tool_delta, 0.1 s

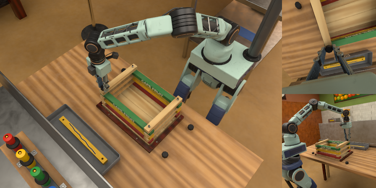R -189 973 744, -1 100 0, 71 0 -70, 30. Base. Camera 1154, -1 81 58, 100 1 0

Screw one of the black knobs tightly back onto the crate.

R499502502499501522471 B500500500
